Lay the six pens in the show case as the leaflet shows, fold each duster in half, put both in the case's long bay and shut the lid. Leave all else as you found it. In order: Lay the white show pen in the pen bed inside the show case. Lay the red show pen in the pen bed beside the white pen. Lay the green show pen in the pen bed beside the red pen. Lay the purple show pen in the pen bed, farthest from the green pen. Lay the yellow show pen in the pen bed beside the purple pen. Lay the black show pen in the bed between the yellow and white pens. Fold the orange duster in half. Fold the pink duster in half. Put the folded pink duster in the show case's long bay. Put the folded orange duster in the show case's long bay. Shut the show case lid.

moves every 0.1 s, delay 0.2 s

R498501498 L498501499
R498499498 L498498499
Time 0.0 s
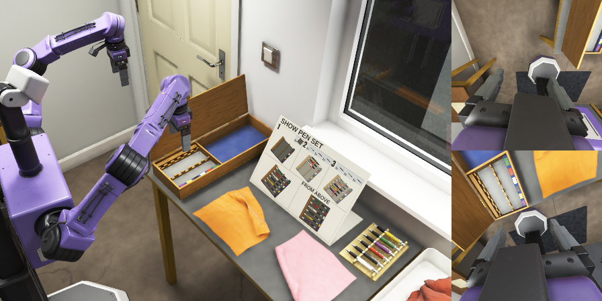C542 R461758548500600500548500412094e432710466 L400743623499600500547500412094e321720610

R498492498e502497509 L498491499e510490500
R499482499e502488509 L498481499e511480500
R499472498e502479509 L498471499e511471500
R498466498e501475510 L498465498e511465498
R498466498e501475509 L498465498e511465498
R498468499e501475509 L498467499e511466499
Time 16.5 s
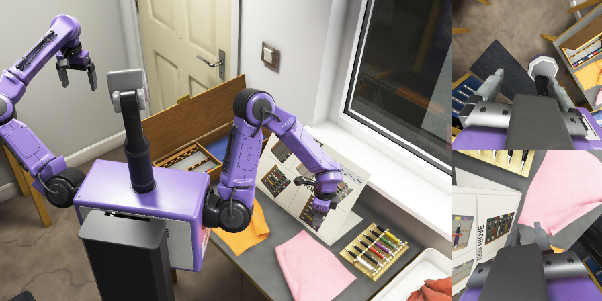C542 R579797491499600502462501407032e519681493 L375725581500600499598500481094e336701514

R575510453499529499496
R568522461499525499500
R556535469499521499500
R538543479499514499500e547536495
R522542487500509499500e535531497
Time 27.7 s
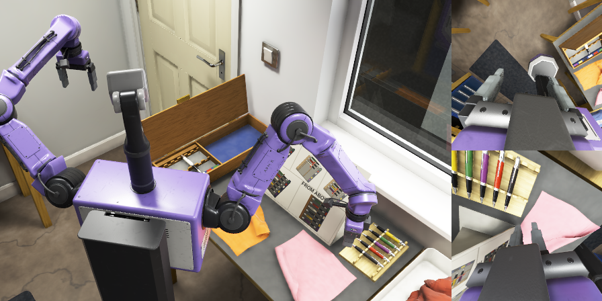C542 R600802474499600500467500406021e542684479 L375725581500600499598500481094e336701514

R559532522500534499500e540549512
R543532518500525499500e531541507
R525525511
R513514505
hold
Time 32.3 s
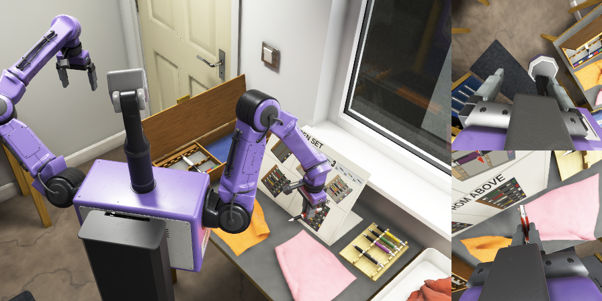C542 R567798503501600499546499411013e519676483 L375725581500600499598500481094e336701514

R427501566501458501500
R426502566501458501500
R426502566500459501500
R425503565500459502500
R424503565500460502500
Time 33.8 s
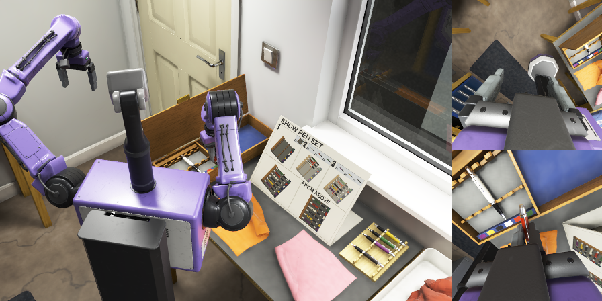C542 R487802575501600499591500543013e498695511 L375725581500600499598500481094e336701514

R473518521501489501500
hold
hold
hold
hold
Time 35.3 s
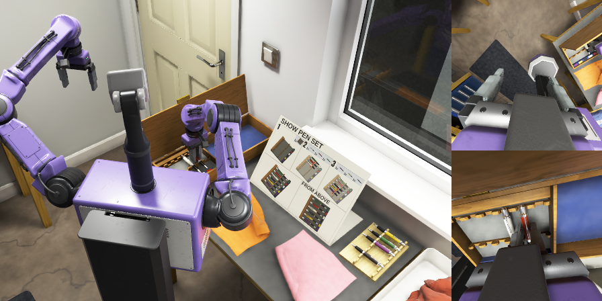C542 R471816588500600500577500564022e499715524 L375725581500600499598500481094e336701514

hold
hold
R500487500
R502473498500501500500
R512460491500505500500
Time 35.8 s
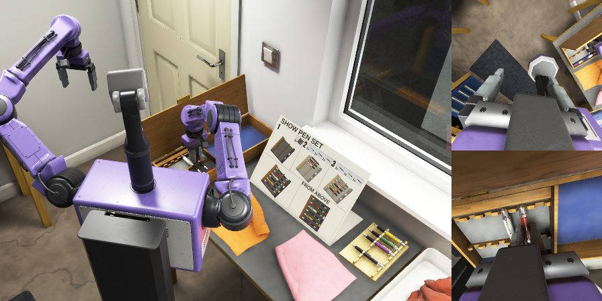C542 R470817588500600500577500564017e499716524 L375725581500600499598500481094e336701514

R524456480500511500500
R542462466500518500500
R555473455500525500503
R565483447500529500500
R570490443499532500500
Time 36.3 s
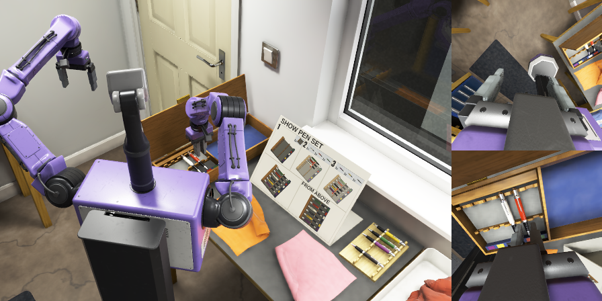C542 R478803583500600501584499555018e502704518 L375725581500600499598500481094e336701514

R572493441499533500500
R572495440499535501500
R572496439499535500500
R571497438499536500500
R571497437499537500500
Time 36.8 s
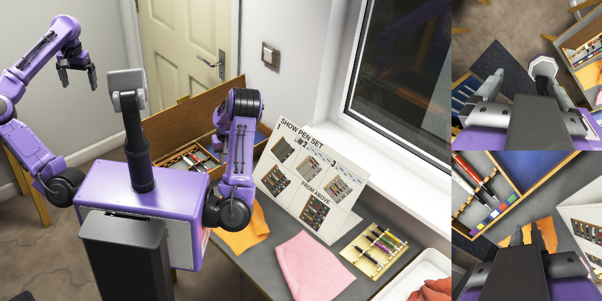C542 R503799562500600501599500517020e512687503 L375725581500600499598500481094e336701514

R570497437499538500500
R570498437499538500500
R570498437499539500500
R570499437499539500500
R569499436499540500500
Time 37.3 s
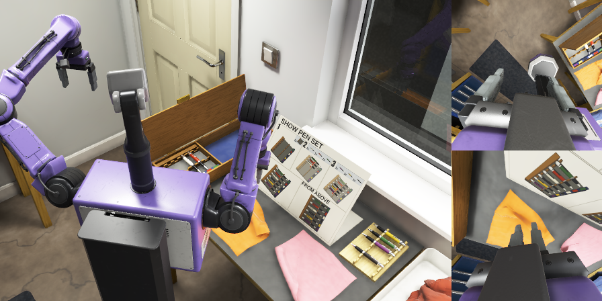C542 R529798538500600501595501470020e520678487 L375725581500600499598500481094e336701514

R569500436499540499500
R568500435499541499500
R568501435499542499500
R567501434499542499500e511500486
R567502433499543499500e508503499
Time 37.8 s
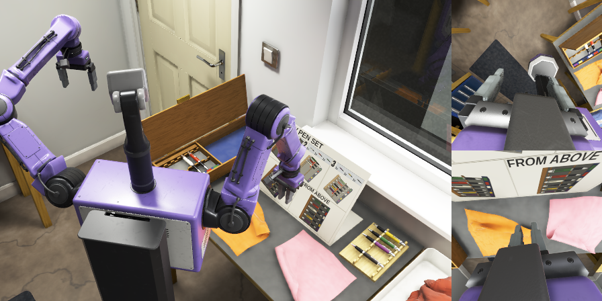C542 R554798515499600500568501427020e526675475 L375725581500600499598500481094e336701514

R567503432499544499500e508506512
R566503433499545499500e511510523
R566504435499545499500e518515529
R568505442500545499500e529520524
R571506450501545499500e539524515
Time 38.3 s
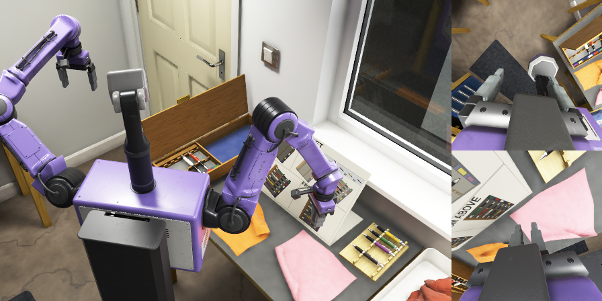C542 R577799490499600501519501402020e530676473 L375725581500600499598500481094e336701514

R577509465503545498500e547528508
R581512481504544497500
R584515502506542496500
R584518520507539495500
R581521534508535494500
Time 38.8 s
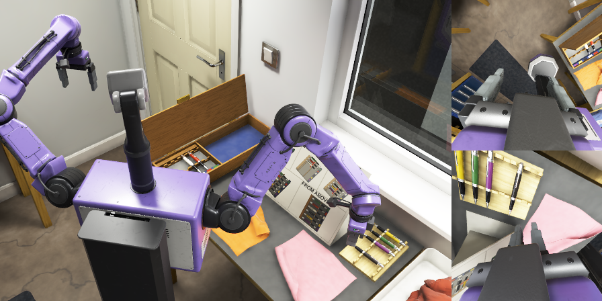C542 R604802475500600504463504407020e544685478 L375725581500600499598500481094e336701514

R575523539508530493500
R560526534506523494500
R544526525504516495500
R526521515
R514512508502505497500
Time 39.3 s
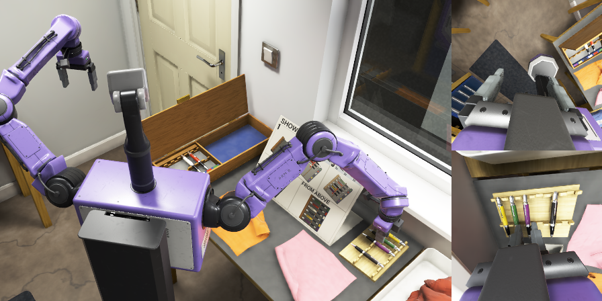C542 R631810486509599511430514430020e560701482 L375725581500600499598500481094e336701514

R506505503501502498500
hold
hold
hold
R502507502
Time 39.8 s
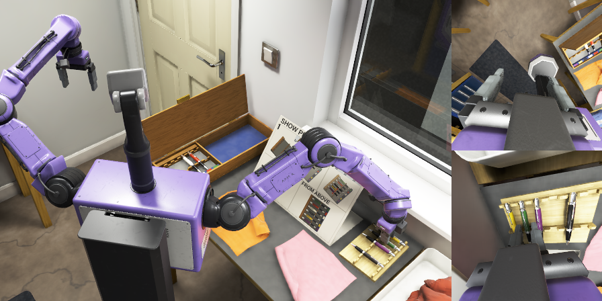C542 R636814489513599512426517435020e564708483 L375725581500600499598500481094e336701514

R503514503
R504519504
R504520504
R503517502
R502512502
R501508501
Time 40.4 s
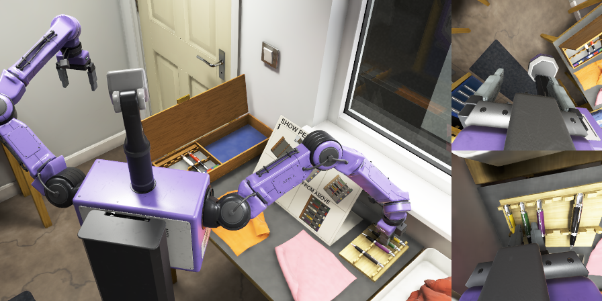C542 R637819490513599511426517435020e566711483 L375725581500600499598500481094e336701514

hold
hold
R500500500500500500488
hold
hold
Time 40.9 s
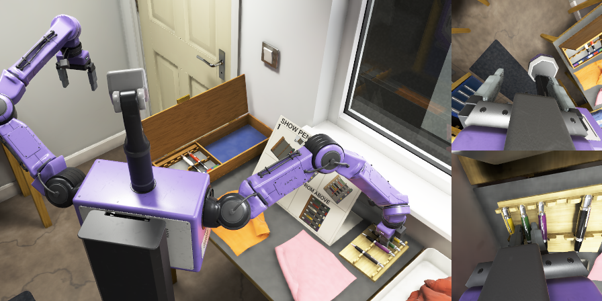C542 R638822490513599511426517435020e567714483 L375725581500600499598500481094e336701514

hold
R500500500500500500495
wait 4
R499486499
R497473498500499500500
R489458493500497500500
R478452486498494501500
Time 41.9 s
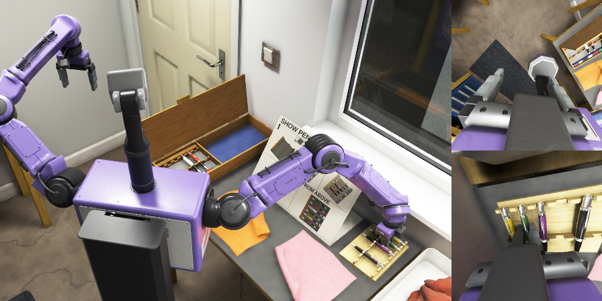C542 R638822490513599511426517435013e567713483 L375725581500600499598500481094e336701514

R461455475497487503500
R445464466494480505500
R430474461493472506500
R420481463491467506500
R415485475491462505500
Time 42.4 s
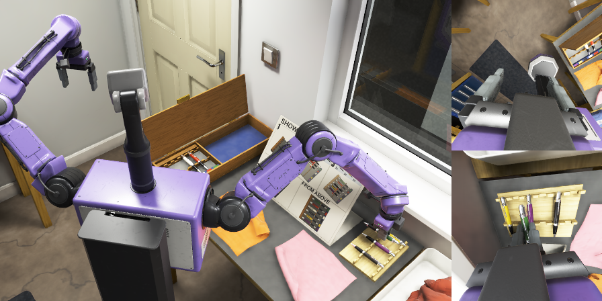C542 R629807485510599510433515427013e559699481 L375725581500600499598500481094e336701514

R414487489492458504500e449464502
R417489508493456503500e446470507
R422491524495455503500e446475509
R427493540496454502500
R432495552498454501500
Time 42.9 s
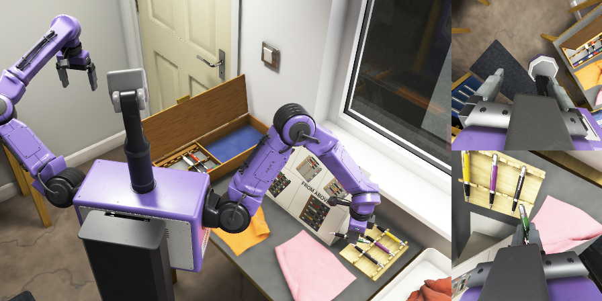C542 R599800477502600503473504404013e541683479 L375725581500600499598500481094e336701514

R434496560499454501500
R434497564499454500500
R434498566500455501500
R433499566500456501500
R433499567500457501500
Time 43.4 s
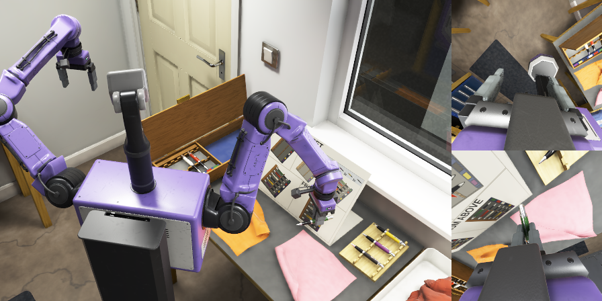C542 R574798496501600500530500405013e523677482 L375725581500600499598500481094e337701514

R433500567500458501500
R433500567500458501500
R432501567501459501500
R431502567501459501500
R431502567501460501500
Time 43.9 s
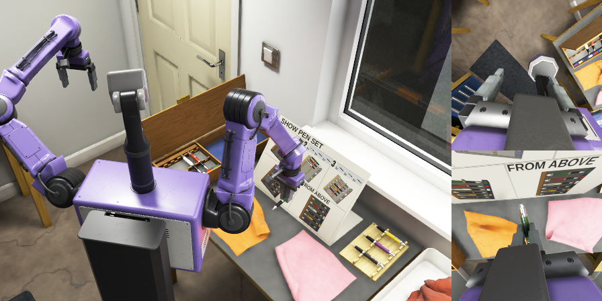C542 R550798520501600499576499435013e511677486 L375725581500600499598500481094e337701514

R431503567501460501500
R431503567500461501500
R430504566500462501500
R430505566500462501500
R429506566501463501500
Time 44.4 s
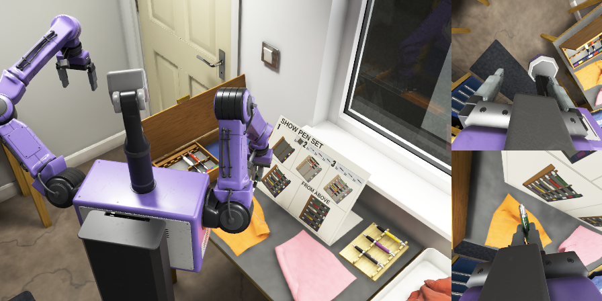C542 R526798545501600500598499480013e504681494 L375725581500600499598500481094e337701514

R429507565501464501500
R429508565501465501500e495535538
R429509564501466501500e499541540
R431511562501468501500e503548541
R435513559501470501500e500554540
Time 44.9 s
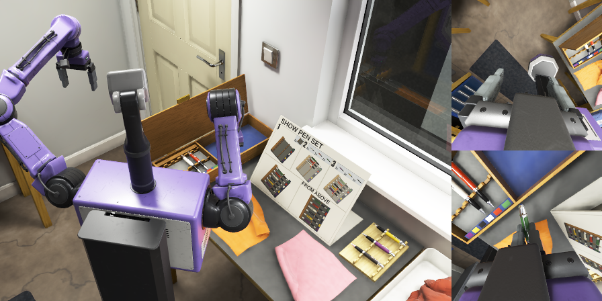C542 R501800570501600499596499527013e499691507 L375725581500600499598500481094e337701514

R448518548501476501500e500553535
R461521536501482501500
R477518521
hold
hold
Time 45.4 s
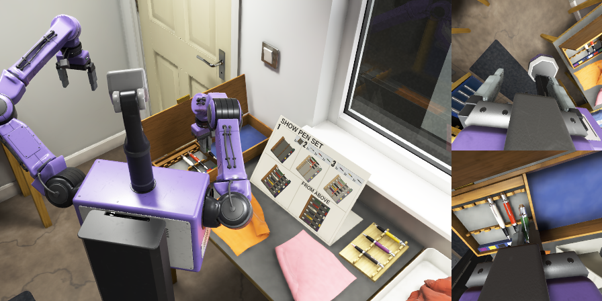C542 R480806591501600499580500560013e499709521 L375725581500600499598500481094e336701514

R498501501
hold
hold
R500508500
R500515500500499500500
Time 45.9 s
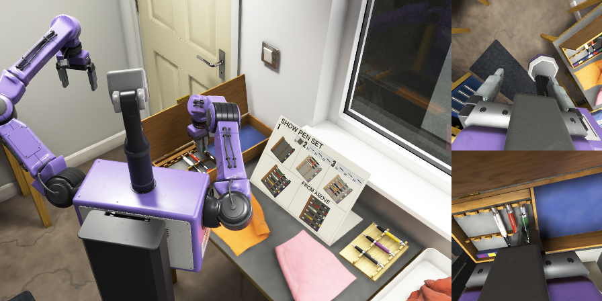C542 R477808593500600500577500563013e498713523 L375725581500600499598500481094e336701514

R500521500
R500521500
R500518500
R501513500500500500510
R500508500500500500504
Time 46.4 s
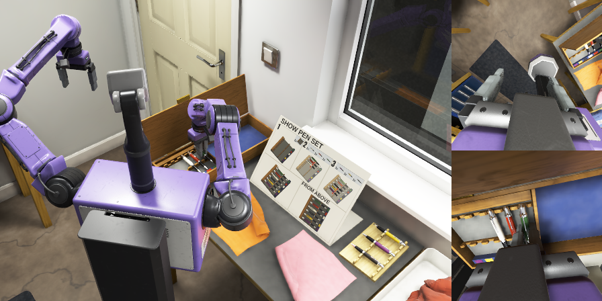C542 R476814593500600500577500564013e498716524 L375725581500600499598500481094e336701514

hold
hold
hold
hold
R500499499
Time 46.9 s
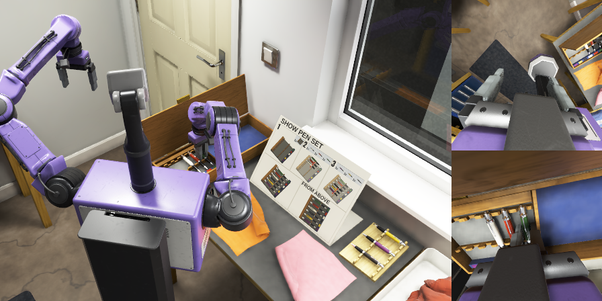C542 R477817593500600500577500564017e498718525 L375725581500600499598500481094e336701514

hold
hold
hold
R500486500
R502471497500501500500
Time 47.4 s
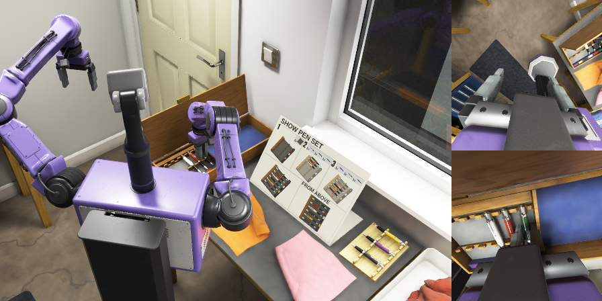C542 R477817593500600500577500564017e498718525 L375725581500600499598500481094e336701514

R512458488500506500500
R526455476500512500500
R543462461500520500500
R556473448500527501503
R565484439499531501500
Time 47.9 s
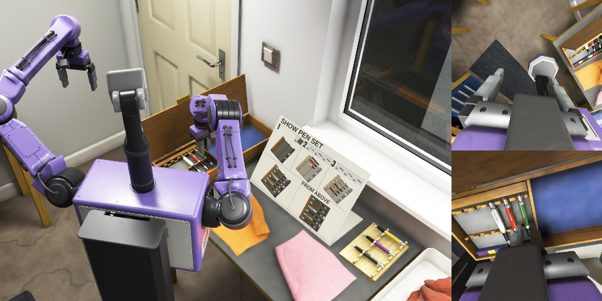C542 R480806590500600500581499559017e499710521 L375725581500600499598500481094e336701514

R569490435499534501500
R570494433499535500500
R571495433499537500500
R570496432499537500500
R570496431499538500500
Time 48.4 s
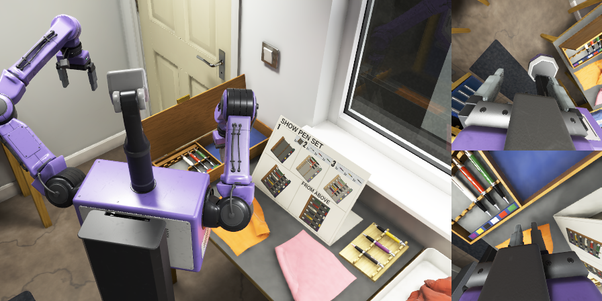C542 R504800568500600501597500523020e509690507 L375725581500600499598500481094e336701514

R570497431499539500500
R570498430499540500500
R569498431499540500500
R569499430499541500500
R568499431499541500500
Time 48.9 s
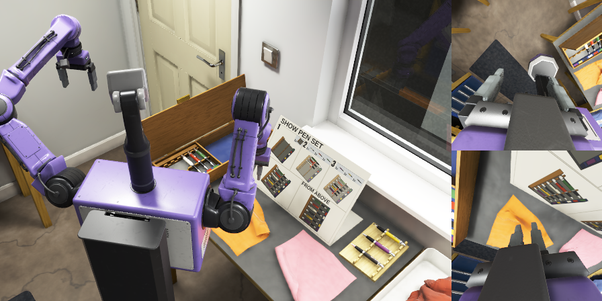C542 R529798542499600501597501474020e516679491 L375725581500600499598500481094e336701514

R568500430499542500500
R568500430499543499500
R568501429499543499500
R568501429498544499500e511501492
R568502429498545500500e509505506
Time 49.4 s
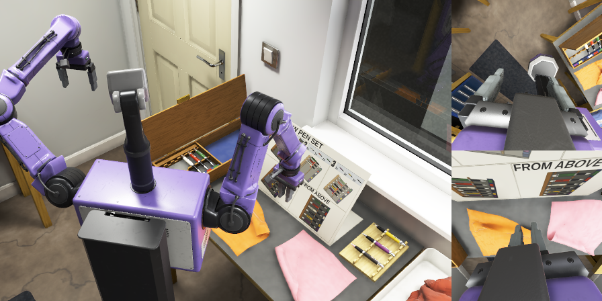C542 R554798517499600501570501429020e523675478 L375725581500600499598500481094e336701514

R568503428498546500500e510509519
R568503430499547499500e518513519
R569503433499547498500e530515514
R570505439499547498500e539519508
R573507449499547499500e547525507
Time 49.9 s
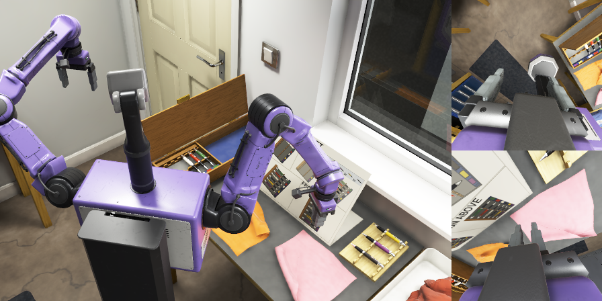C542 R578799491498600501519501402020e528677478 L375725581500600499598500481094e336701514

R576511461499547499500
R581514482499546499500
R584518503499544499500
R583522521499541499500
R578525531499536499500
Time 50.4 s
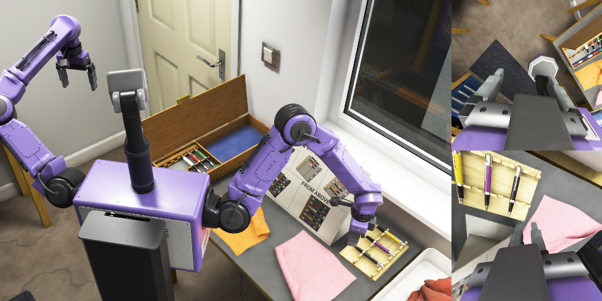C542 R605802475499600501461500408020e545686481 L375725581500600499598500481094e336701514

R562529530499528499500
R544529523500520499500
R526523514500512499500
hold
hold
